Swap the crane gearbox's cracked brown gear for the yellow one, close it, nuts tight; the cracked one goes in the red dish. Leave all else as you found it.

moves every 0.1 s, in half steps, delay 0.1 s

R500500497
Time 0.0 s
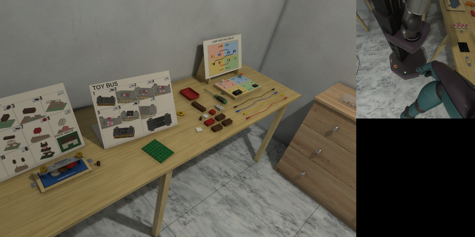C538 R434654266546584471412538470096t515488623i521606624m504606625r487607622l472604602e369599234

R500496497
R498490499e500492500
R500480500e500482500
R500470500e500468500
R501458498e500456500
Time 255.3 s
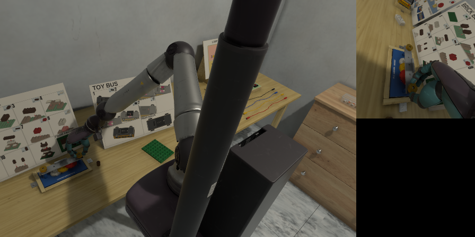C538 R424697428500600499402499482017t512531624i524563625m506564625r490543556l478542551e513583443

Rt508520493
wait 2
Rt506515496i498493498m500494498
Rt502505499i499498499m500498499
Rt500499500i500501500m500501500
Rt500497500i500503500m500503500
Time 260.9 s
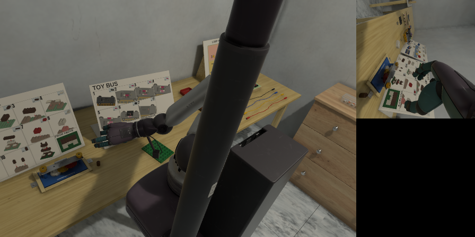C538 R454667420437565543430475434060t515510624i523584625m506585625r490540566l478539559e564574431

hold
hold
hold
hold
hold
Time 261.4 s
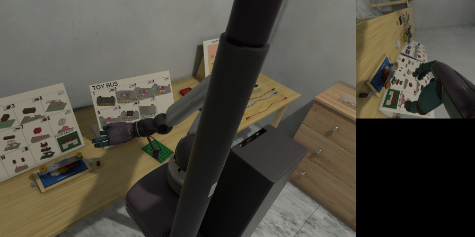C538 R454667420437565543430475434060t515510624i523584625m506585625r490540566l478539559e564574431

done
